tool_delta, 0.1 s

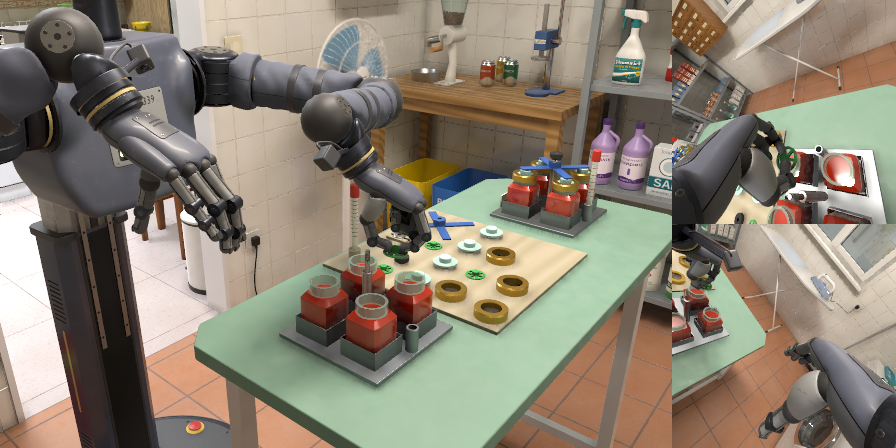R -166 270 625, 0 100 0, 96 0 -28, 96, tips 15 -12 123, 21 106 124, 4 106 125, -13 107 122, -28 104 102. L 86 400 830, 1 100 0, -99 1 17, 3, tips 18 -33 106, 19 -57 108, 6 -45 63, -10 -43 56, -22 -42 51. Base. Camera 557, 0 39 92, 100 1 0

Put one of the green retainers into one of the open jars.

R500500500 L537519518500500501497t500494497i501507497m500500500r500500500l501500500 B500500500
